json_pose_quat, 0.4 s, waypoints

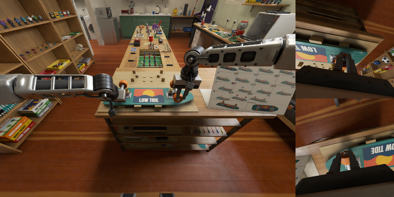R 491 -174 115, 1 1 -100, 1 100 1, 24. L 486 159 88, 48 6 -88, 1 100 7, 12. Base. Head 0 45. Camera 122 0 473, 71 0 -71, 0 -100 0
{"right": {"position": [0.491, -0.174, 0.115], "rotation": [0.003, 0.004, 1.000, 0.003], "gripper": 0.024}, "left": {"position": [0.486, 0.159, 0.088], "rotation": [0.245, 0.012, 0.969, 0.032], "gripper": 0.012}, "base": [0.000, 0.000, 0.000], "head": [-0.002, 0.786]}

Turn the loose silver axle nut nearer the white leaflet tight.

{"right": {"position": [0.489, -0.165, 0.106], "gripper": 0.000}, "left": {"position": [0.483, 0.159, 0.089], "gripper": 0.027}, "head": [-0.004, 0.784]}
